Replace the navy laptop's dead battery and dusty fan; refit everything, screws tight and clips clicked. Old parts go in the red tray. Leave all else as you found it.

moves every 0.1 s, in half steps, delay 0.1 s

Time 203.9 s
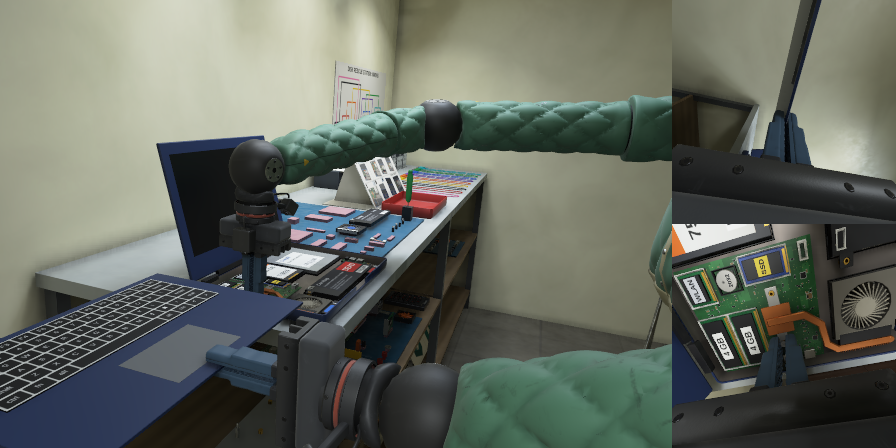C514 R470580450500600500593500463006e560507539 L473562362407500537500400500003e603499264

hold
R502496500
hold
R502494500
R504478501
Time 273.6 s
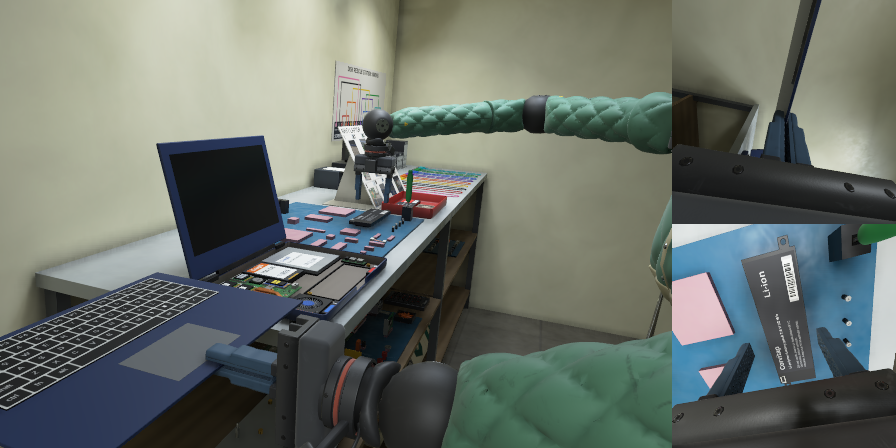C514 R530568614500600500593500464075e654498636 L473562362407500537500400500003e601497265

R502492502
hold
hold
R503518496
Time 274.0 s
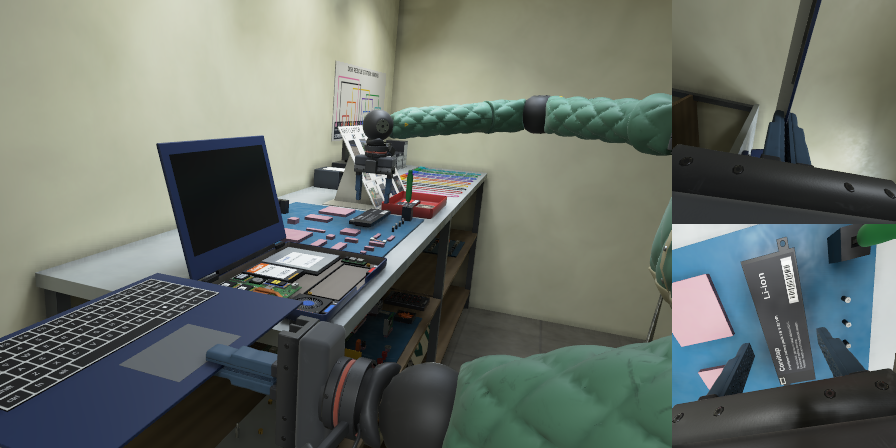C514 R530568614500600500593500464075e655498636 L473562362407500537500400500003e602498264

R501536492
R503544492
R502536498
R504530501
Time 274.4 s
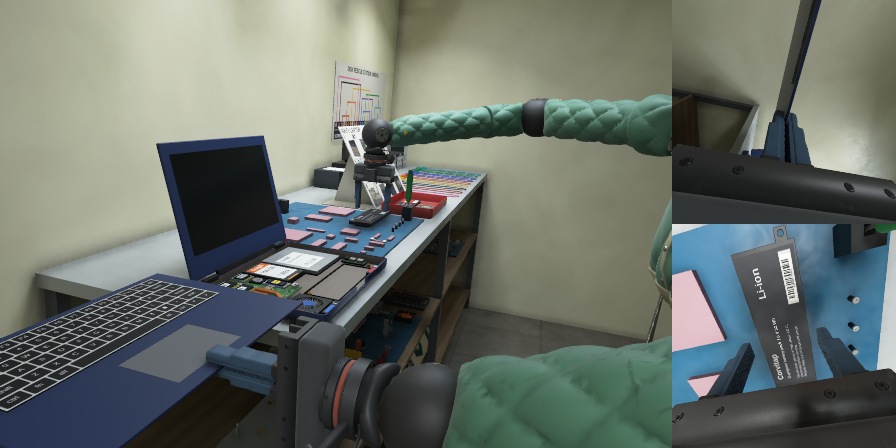C514 R530575613500600500593500464075e654500636 L473562362407500537500400500003e602498264

R502524500
hold
hold
hold
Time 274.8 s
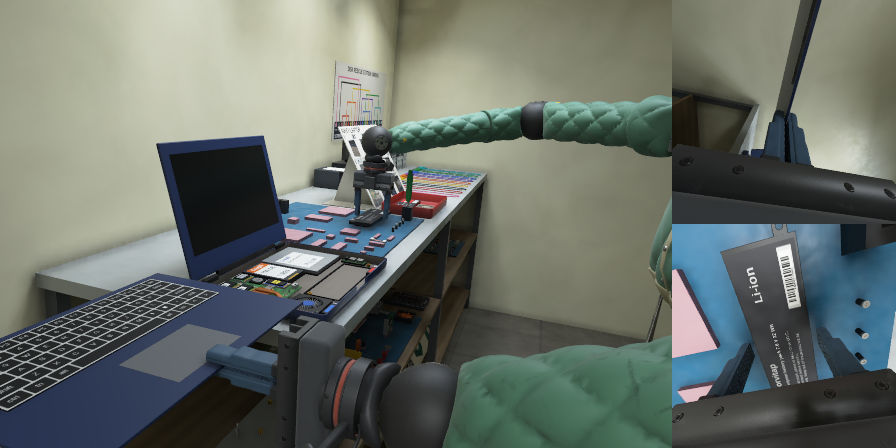C514 R530579613500600500593500464075e653503635 L473562362407500537500400500003e602498264

R504498501500500500460
R504498501500500500460
R502498500500500500460
R502498500500500500490
R502498500500500500490
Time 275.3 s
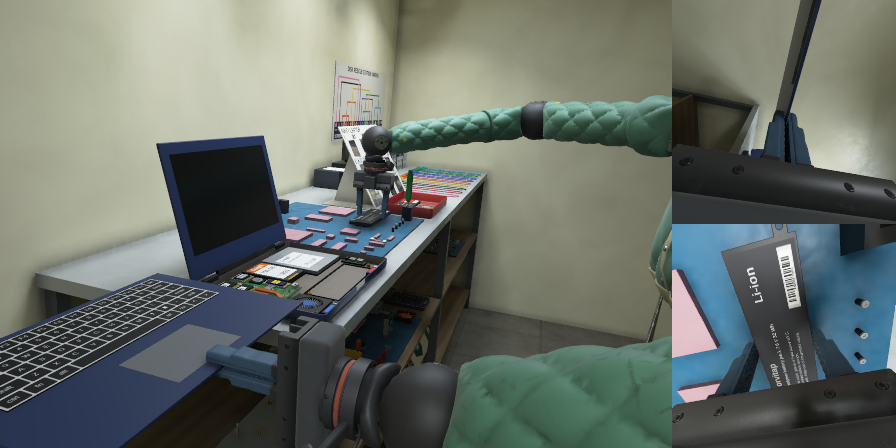C514 R530579613500600500593500464063e653503635 L473562362407500537500400500003e602498264

R502498502500500502490
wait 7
R502500500
hold
hold
R502482500
R501464496
R498452477
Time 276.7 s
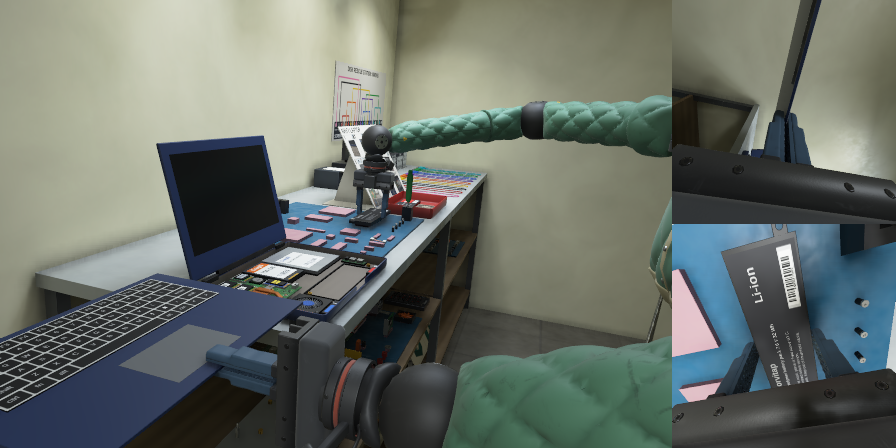C514 R530577613500600500593500464063e653502635 L473562362407500537500400500003e602498264

R494456450e473482491
R487470412e456488486
R481486385e437494479
R480498369
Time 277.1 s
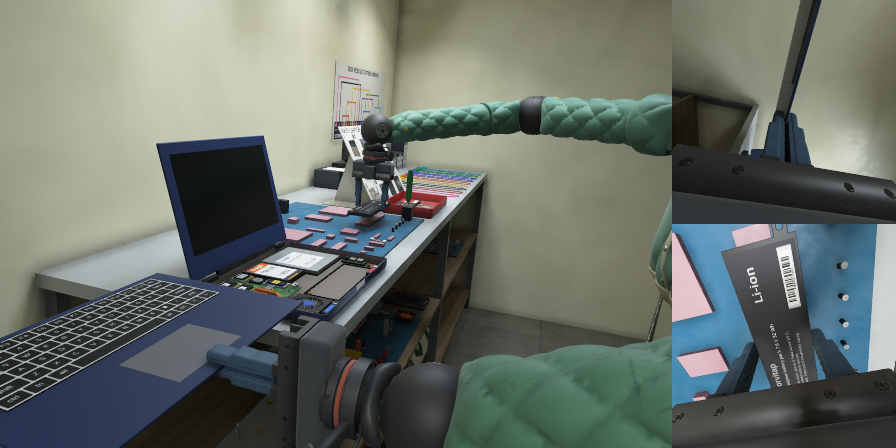C514 R528570600499600500593501464063e650499635 L473562362407500537500400500003e602498264

R480498371
R480496369
R482496371e417502463
R482496373e416496459
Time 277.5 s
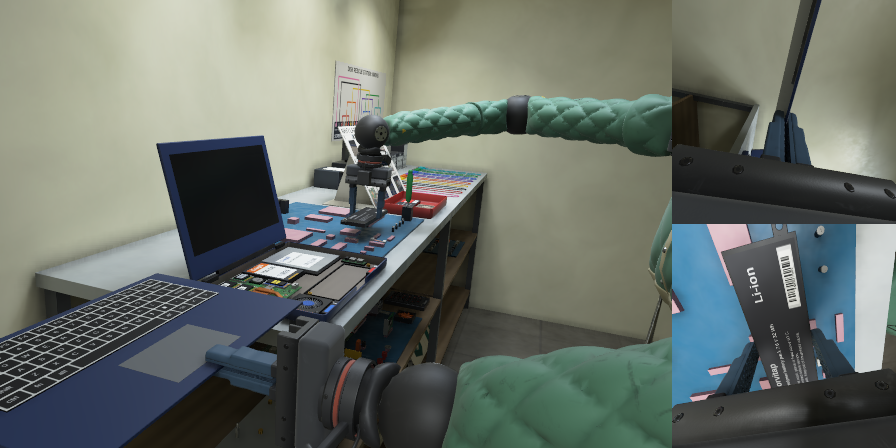C514 R523571573500600501593500463063e637499630 L473562362407500537500400500003e602498264

R480496371
R480498369
R480494371
R482496373
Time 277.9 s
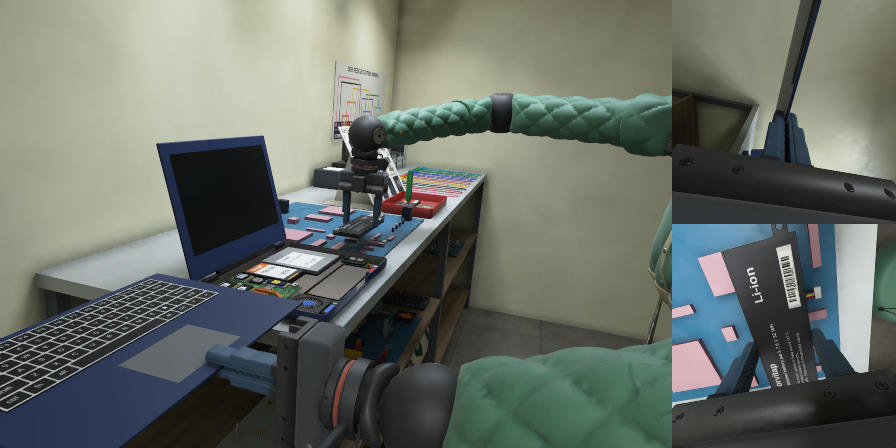C514 R518571545500600501593500464063e621498621 L473562362407500537500400500003e602498264

R480496371e408502433
R480496371e407504427
R481496367500500500500e408504421 Le485502505
R482496371e414506420
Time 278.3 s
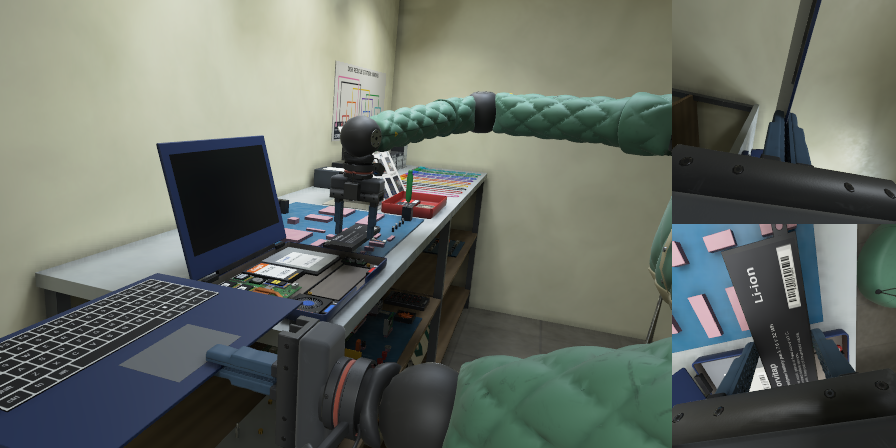C514 R513570518500600501593500464063e604499609 L473562362407500537500400500003e602498264

R481498375e415510414
R482494381e422508413
R484494394e433508421
R488498415e447508432
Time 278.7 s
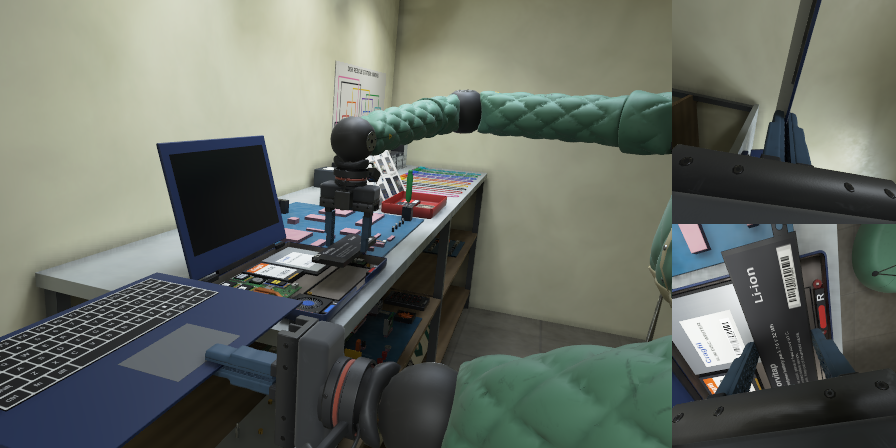C514 R509571492500600501593500463063e588499593 L473562362407500537500400500003e602497264

R492494442
R497494471
hold
hold
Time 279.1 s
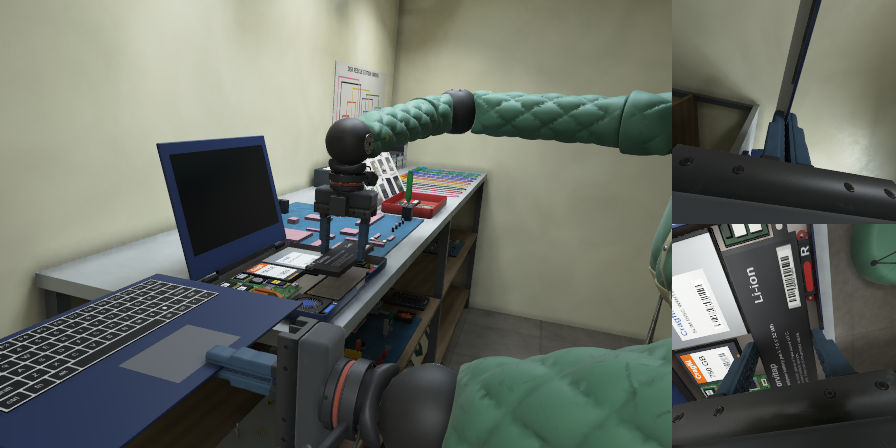C514 R507571482500600501593500463063e580499584 L473562362407500537500400500003e602497264

hold
R504512503
R504530503
R504540503
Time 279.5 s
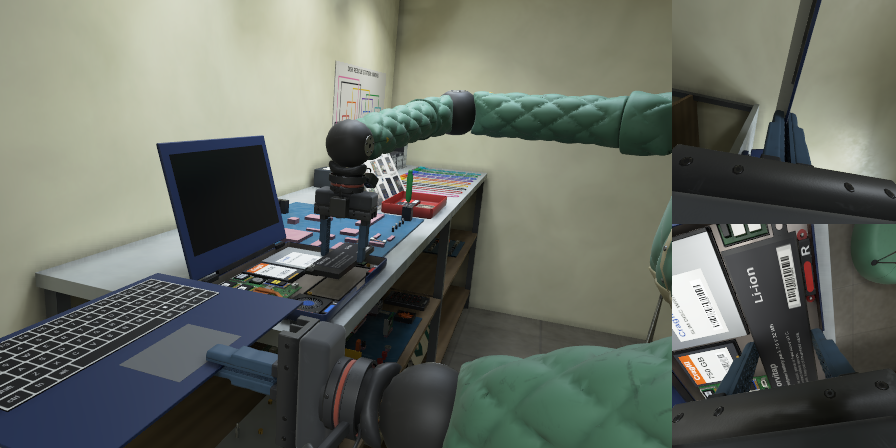C514 R507573482500600501593500464063e580500584 L473562362407500537500400500003e602497264

R504536501
R504530501
R502518500
R500508502
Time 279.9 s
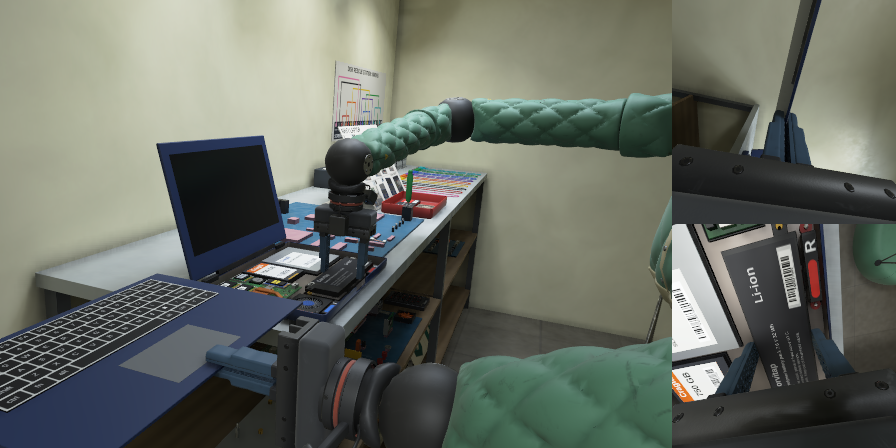C514 R507580482500600501593500464063e580504584 L473562362407500537500400500003e602497264

R500502502
R500500502
R500500500
R502500500
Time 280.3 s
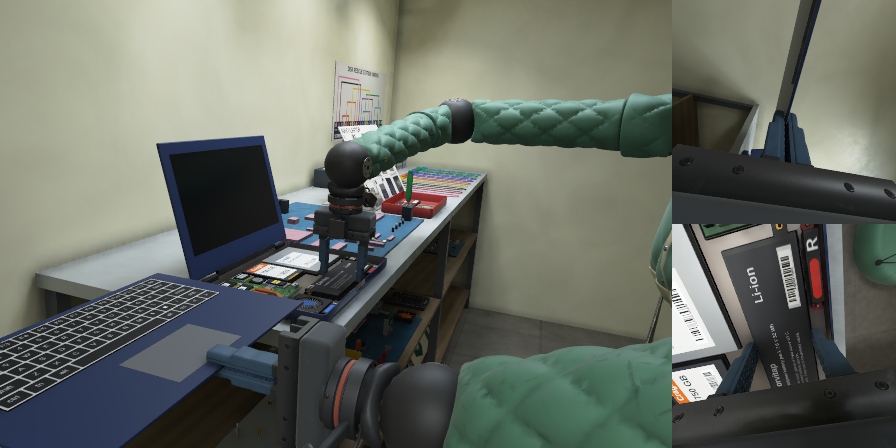C514 R507581482500600501593500464063e580505583 L473562362407500537500400500003e602497264

R504500501
hold
R506500501
R506500503
R503500505
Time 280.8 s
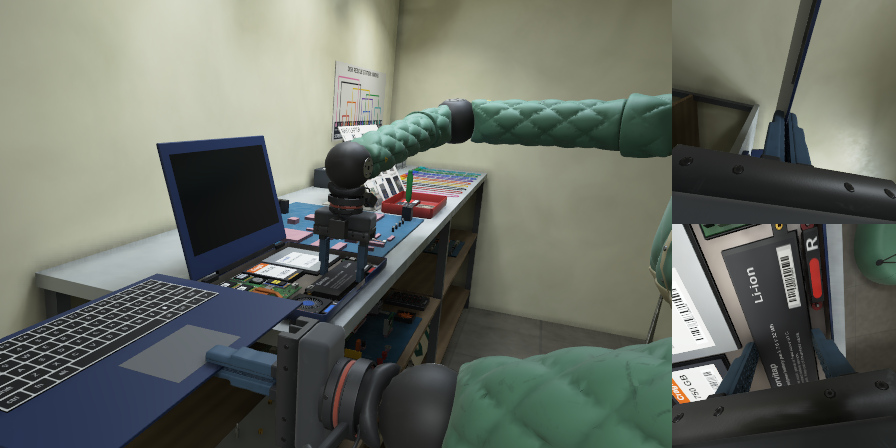C514 R507581482500600501593500464063e580505583 L473562362407500537500400500003e601497264

hold
R501500504
R500500502
hold
